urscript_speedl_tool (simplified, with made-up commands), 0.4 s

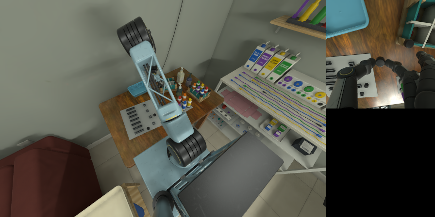R -87 810 813, 1 100 -1, 95 0 31, 23, tips 0 -25 176, 30 101 173, 0 21 178, -30 100 173. Camera 948, 0 82 57, 100 0 0

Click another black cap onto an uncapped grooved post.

speedl(in_tool([0.155, 0.093, -0.039, -0.01, 0.00, -0.66]), a=5)
rq_move(242)
set_thumb([0.000, 0.000, 0.000])
set_index([0.000, 0.000, 0.000])
set_middle([0.000, 0.000, 0.000])
set_ring([0.000, 0.000, 0.000])
